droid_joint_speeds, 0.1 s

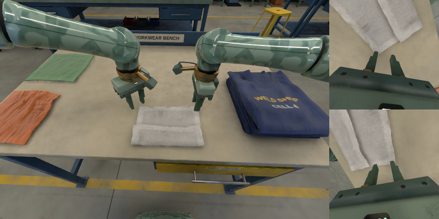R joints 106 31 -97 98 126 -101 8, 511 -119 890, -4 3 -100, 100 -1 -4, 35. L joints 123 22 -120 97 132 -80 -52, 513 103 893, -2 0 -100, -64 77 2, 35. Torso joints 236. Base. Head 0 52. Camera 187 0 1263, 62 0 -78, 0 -100 0

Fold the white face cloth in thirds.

[0.03, -0.03, -0.04, 0.05, -0.11, 0.00, 0.09, 0.68, 0.16, -0.06, -0.20, 0.08, -0.06, 0.25, 0.57, 0.68, -0.003, 0.000, 0.000, 0.00, 0.00, 0.00]
